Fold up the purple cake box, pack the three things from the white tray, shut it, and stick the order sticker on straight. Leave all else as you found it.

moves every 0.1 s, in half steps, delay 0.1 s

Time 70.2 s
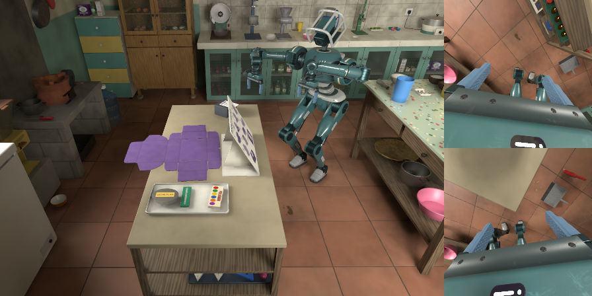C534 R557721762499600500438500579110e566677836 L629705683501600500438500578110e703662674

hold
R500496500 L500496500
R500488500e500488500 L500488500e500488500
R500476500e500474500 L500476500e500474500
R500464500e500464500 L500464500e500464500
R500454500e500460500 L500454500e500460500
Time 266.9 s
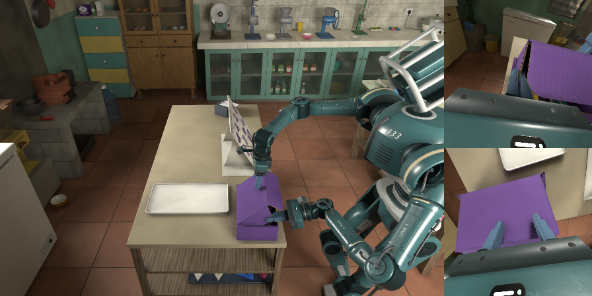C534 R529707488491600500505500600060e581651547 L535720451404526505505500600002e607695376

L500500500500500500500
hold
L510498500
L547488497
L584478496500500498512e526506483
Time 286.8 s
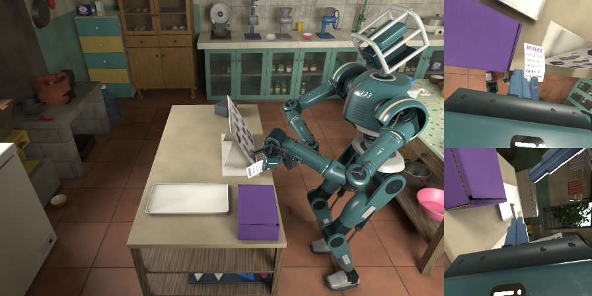C534 R545709522406525479474403499000e588682606 L539701503490592537496462593000e609673452

B501510497
L500500498500498500500 B502516495
B502521494
L500502498500500500500 B503525493
B504528491
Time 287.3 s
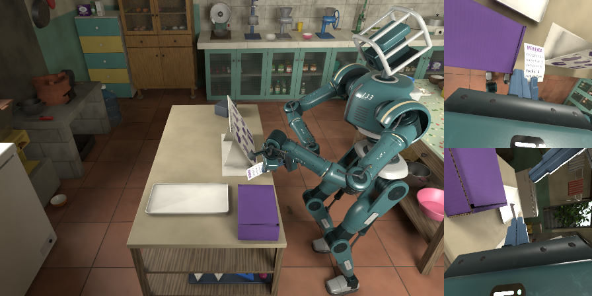C534 R544709517405525480475403499000e589682601 L538701498490592537496463593000e608673446

B504531490
B504533490
B504535490
B505536489
B505536489
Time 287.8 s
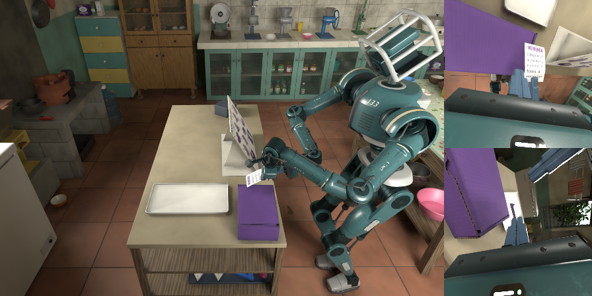C534 R542709506405525483475403500000e590682586 L536701487491592537500463593000e603673431

B504535490
B504534490
L500498500 B504531491
B504528491
B503524492
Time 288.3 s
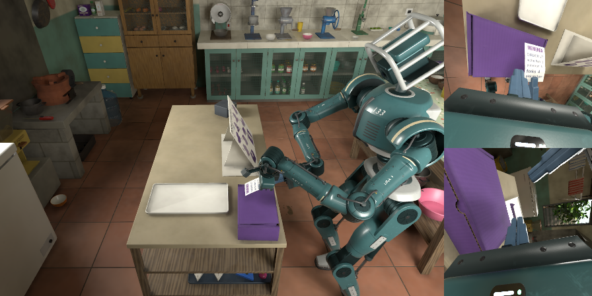C534 R539709490404525487475403501000e590682571 L532701472493592538504463593000e597673415

B502519494
B502515496
B501510497
B501505499
hold
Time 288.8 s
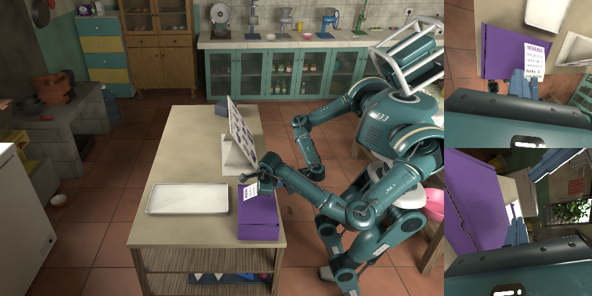C534 R537709483404525489475403502000e590682562 L529701465494592538506462593000e594673407

hold
hold
hold
R504522499500498500500 L482516531
R507544497 L463534562
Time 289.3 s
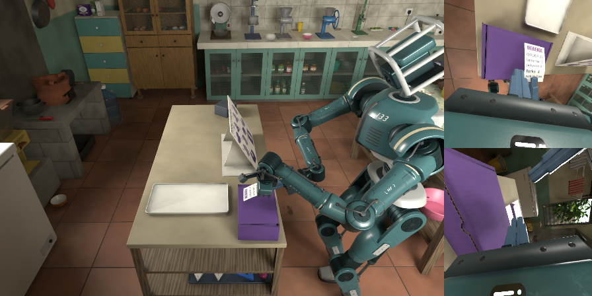C534 R537709483404525489475403502000e590682562 L529701465494592538506463593000e594673406

R506552499 L459546573500498500500
R508548500 L460552567
R511542498 L466562558
R511538498 L472570547
R506522499 L482566531
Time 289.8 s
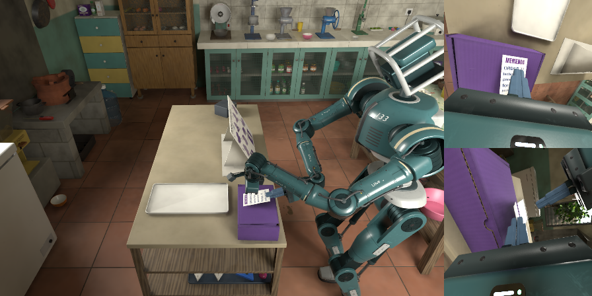C534 R540721482404525488475403502000e594688561 L519714482494592538505462593000e587675424

R502506500 L491552513
R502504500 L497542504
L498536502
L500522502
L500512500
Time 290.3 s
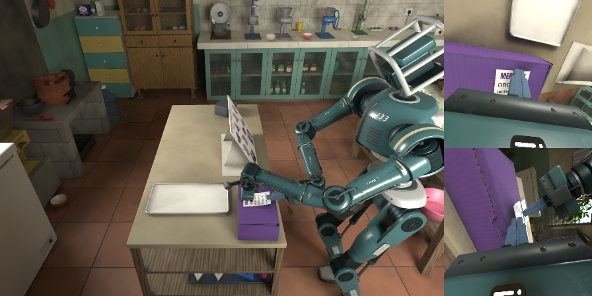C534 R540723482404524488475403502000e595689560 L517728486494592538505462593000e587678430

hold
hold
hold
R502502500500500498510
R506500501
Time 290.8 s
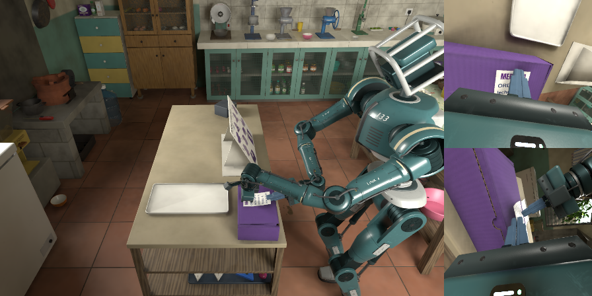C534 R540723482404524488475403502000e595689560 L517728486493592538505462592000e587678430

R533500498e500500502
R566504499501500496491e506508501
R582510506501498496500
R569522524
R536538532 L496510497
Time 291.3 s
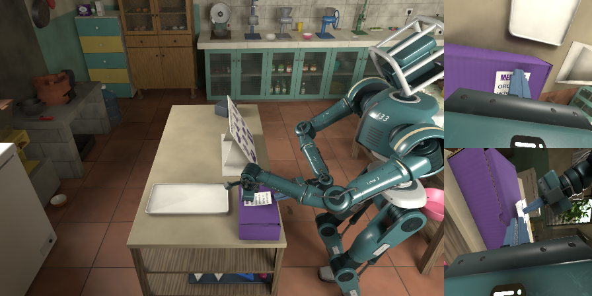C534 R551723483404525488475403502000e596690561 L518728486494592538505462592000e587678430

R505550527
R482540519
R472520509 L498508498
R479508504 L513508496
R491504502 L531510496
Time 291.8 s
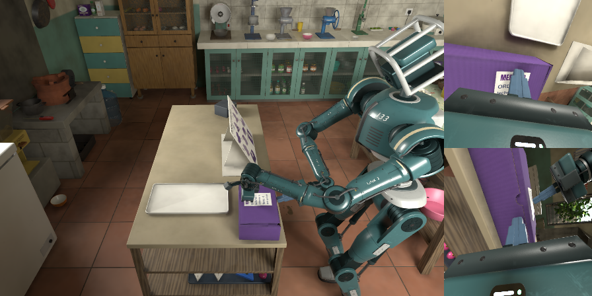C534 R553732489404525488475403501000e599694565 L517728486494592538505462592000e587678430

L544512496
L547514497
L551514498e521516465
L553516498
L554518496
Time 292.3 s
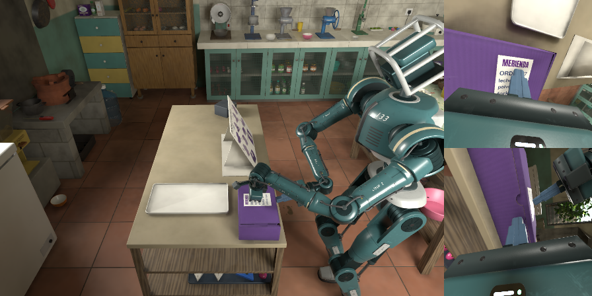C534 R552732489404525488475403502000e599694565 L525727486490592538505462592000e592683422

L554520496
L551520498
L551522500
L549522500
L547524499
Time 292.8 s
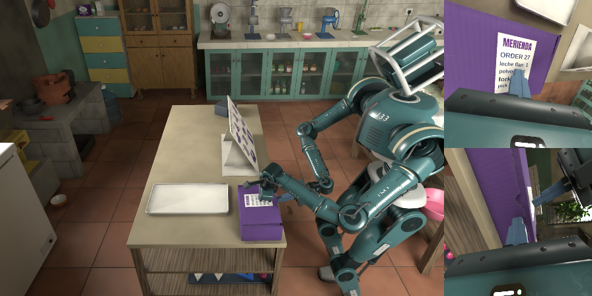C534 R552732489404525488475403502000e599694565 L535726485489592539505462592000e597685415

hold
R493496503 L525518497
R510474520e489484524 L524484482
R524446542500500500540 L522444464497502493540
R528432555500500500540 L511418443498500498540
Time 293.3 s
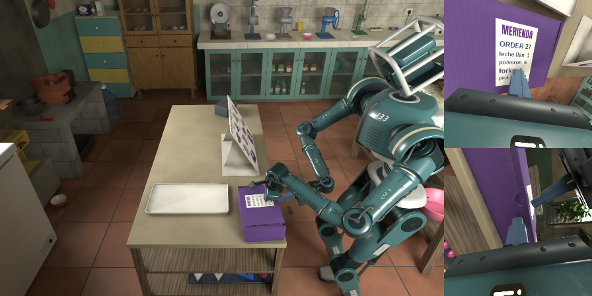C534 R554730491404525488474403502000e598693567 L541725483492592538505462592000e599686411

R524434564500500500540 L508422428498500498540
R516434571500500500538 L506432418500500498540
R511438569e500458571 L507442416
R507450556e501462555 L506456432
R506464542e504474542 L502470449
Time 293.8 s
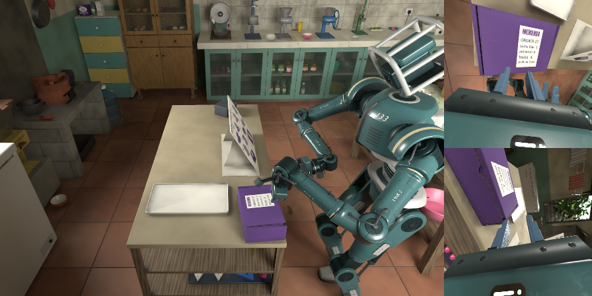C534 R559712508404526488474403502039e597684586 L543706464493592538505462593037e602678398

R502482521 L501486474
R500494508
hold
hold
hold
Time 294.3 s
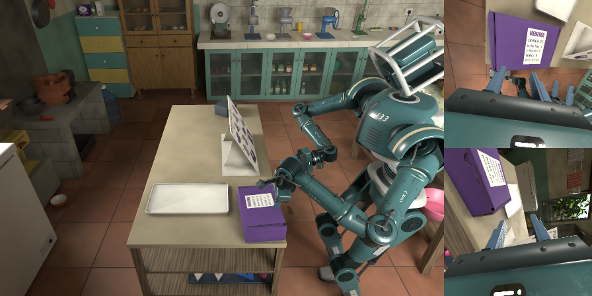C534 R560707513404525488474403502050e598680592 L544701457493592538505462593050e604675394

hold
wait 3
R457512522478510485460 L504536468503496525460
R418522543455518469460 L509570434504494550460
R423526540448520463460e520480545 L514582421505494558460e640500410
R446528526448522463465e513488529 L514582431505494558460
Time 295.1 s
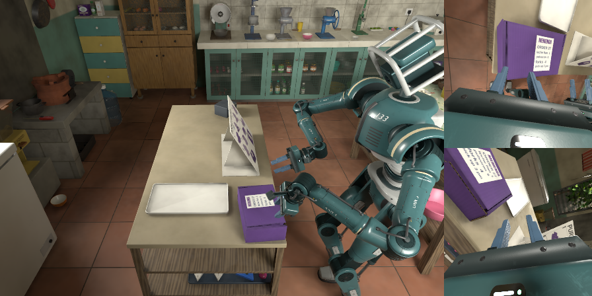C534 R549710519408537490462411524030e600679597 L545711448470587539511463592037e617678386

R466526516446522463500e515498519 L511592453505494548500
R484522507446522463500e515504517 L507598475503496535500
R491520502448522463500e515506515 L504588493502498521500
R494520499448520463500e515504515 L501562506500500508500
R496518497448520463500 L499534506
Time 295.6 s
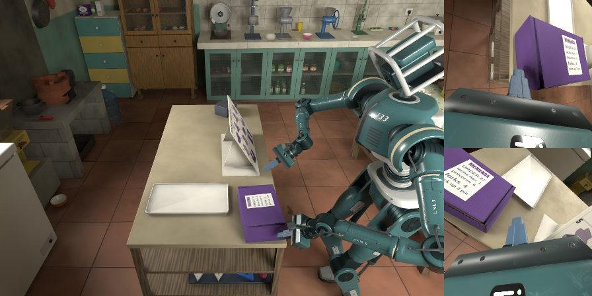C534 R543717522422561482447452570000e604678603 L547735439442571540520465592000e640679376

R497518495450522465500 L500512502
R497522493448522463500
R500530492448520463500
R498548487448520465500
R500562482453520468500
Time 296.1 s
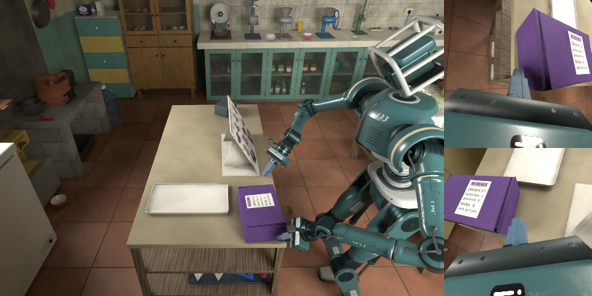C534 R542724520441571462456511589000e609681606 L547737440442571540520466592000e640682378

R500562482470512478500e511526488
R499554484486506489500e503520484 L500500502
R503536476495502497500e500518482 L499504514
R504518470 L498506528
R504506470 L498504530
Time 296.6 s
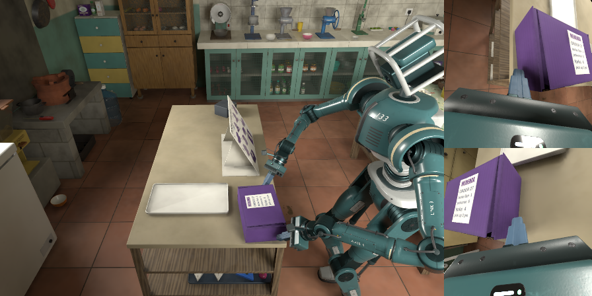C534 R542737514448571452467535588000e612688603 L547738442442571540520466592000e639683378

R502502478 L498502522
R501500486 L500500512
hold
L500500510
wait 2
R500494488497498493500 L496494511503500495500
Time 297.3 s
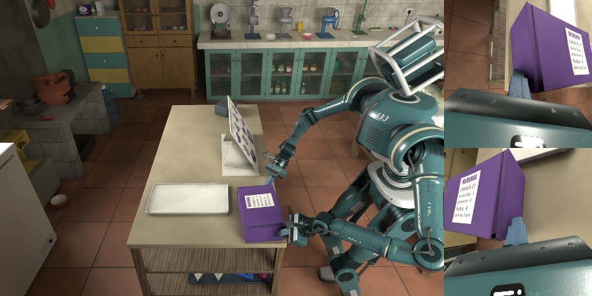C534 R542738511447571454468534589000e610690599 L547738445442572538520467592000e638686381

R496484487499498485500 L494484511505500487500
R490472488499498475500 L487472512505502476500
R486462487498498467500 L484464509506502469500
R478456485500498461500 L476456509508502461500
R472452486501498455500 L470454508507502455500
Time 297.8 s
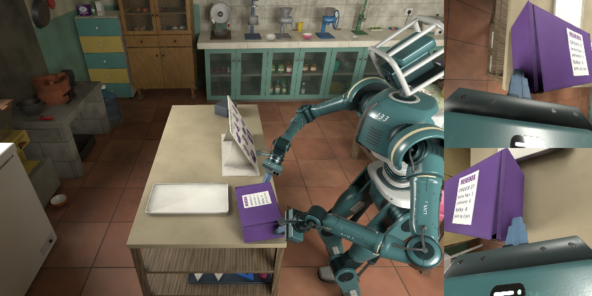C534 R539733511460580455475538589000e604684597 L544734445454580539513463592000e631684382

R468452485499496453500 L465454509507502453500
R464452487500498451500 L462454509507502453500
R464460485498498457500 L462460509506502458500
R468466485497498463500 L464466509507502463500
R475474485498498469500 L470474508506502471500
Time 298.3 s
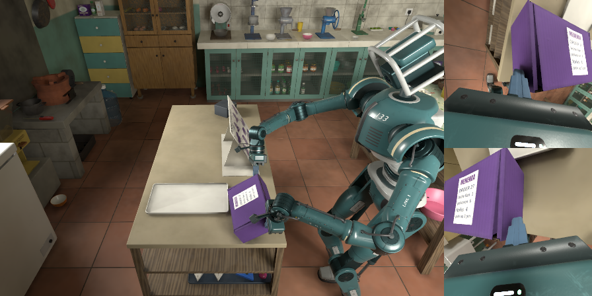C534 R530723511497590457492542590000e589673581 L535723444492591542495458591000e609680394

R480480486498498477500 L478482510504502478500
R491488486498498489500 L488490510504500489500
R500494488 L496494511504500499500
R510500490496500509500 L508500512504500511500
R518508489496500520500 L516508513502500521500
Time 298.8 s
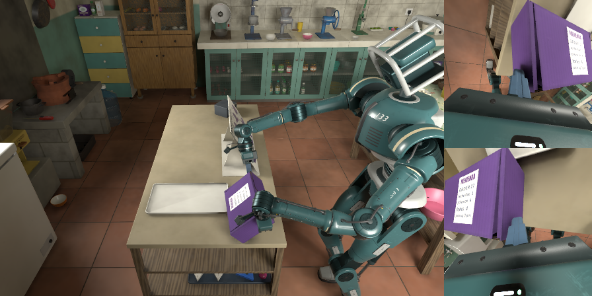C534 R525719510514590458500542591000e584667568 L530720444508590543487458590000e598676402

R531516490494498529500e527528577 L528516514502502531500
R538522491495498538500 L536522513502502539500
R542530492493498544500 L540530514502500543500
R542536492493498547500 L540536514501500547500
R538538491493498547500 L536540513501502547500
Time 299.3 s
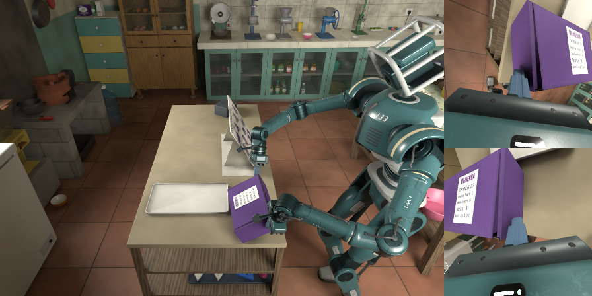C534 R533725511487589457487541590000e593675587 L538726444481589541500458591000e615682389

R535538491493498545500 L532540513501502547500
R529534489494496542500 L526536511500502541500
R525532489495496536500 L520532512501502535500
R516524489495498527500 L514526513501502527500
R513516488495498517500 L510518512502502519500e521504498
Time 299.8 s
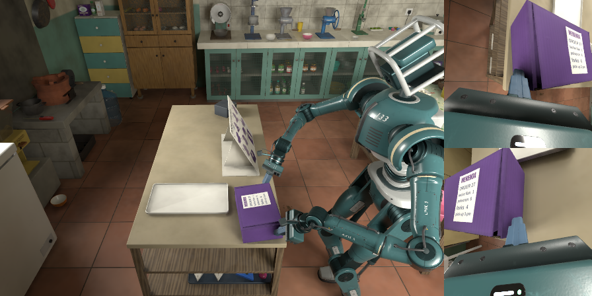C534 R540735511455577455472536589000e606685599 L545735445450578538515464592000e635685381

R509506487496496509500 Le509500498
hold
L504508511502504498500
hold
hold
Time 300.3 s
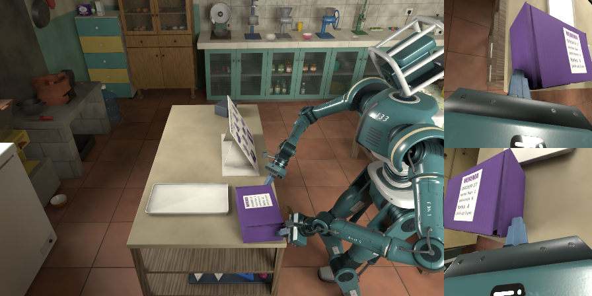C534 R541737511446571454468533589000e609688600 L546738445441571538520466592000e638685380

R496502509 L498504491
R488494528 L493494476500502498540
R487474534 L491456474499500496540
R497452524 L496420489495498493540
R507446518 L500412512489496484540
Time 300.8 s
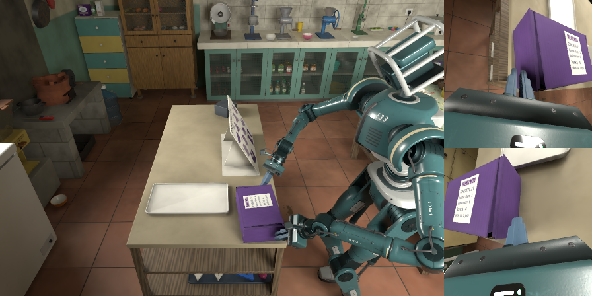C534 R539735516447571453467534588000e609685603 L545734442442572539520466592011e637681378

R509448516500500500540e501470525 L498422532485492475540
R511450515500500500540e502470523 L495446548478490467500
R516450513500500500540 L494468560475490462500
R522452515500500500539 L493482566475490460500
R524452513 L495496566475490460500
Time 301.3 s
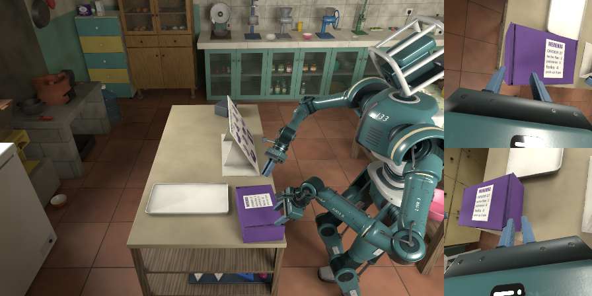C534 R543720520447571453467534588020e610678610 L544716451460589523506478597056e618682387

R528454514 L497516565473490462500
R530458512 L496532560475490464500
R525468509 L498540540484492476500
R519478506 L500544518494496491500
R512488500 L501544504498500498500
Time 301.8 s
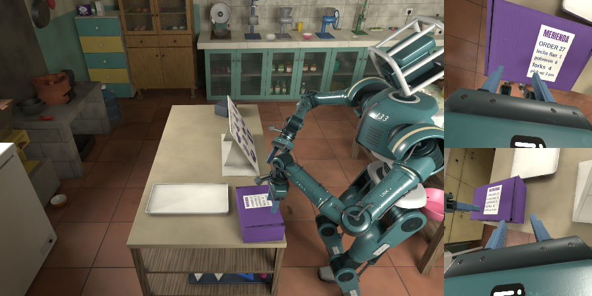C534 R550709523447570453467534588050e614673615 L543721467490600500493499600060e596683412

L500536500
R500500500 L500526500500500500500
L500518500
L500510500
hold
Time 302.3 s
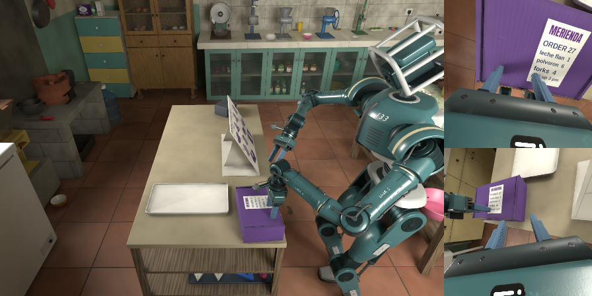C534 R552707524447571453467534588050e614672616 L543729468492600499492500600060e598686414

hold
hold
L500480500
L502452500
L512436500
L524438501e489468482
